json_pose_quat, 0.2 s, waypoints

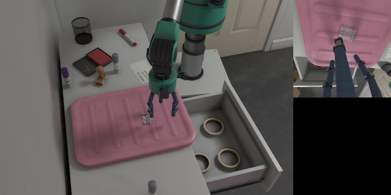R 368 904 1007, -2 1 -100, 84 -54 -2, 83. Camera 500 1661 1952, -6 -66 -75, -99 11 -1
{"arm": {"position": [0.368, 0.904, 1.007], "rotation": [0.006, -0.877, -0.480, 0.006], "gripper": 0.083}}

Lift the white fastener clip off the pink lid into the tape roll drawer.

{"arm": {"position": [0.405, 0.901, 1.004], "rotation": [0.002, -0.871, -0.492, 0.001]}}
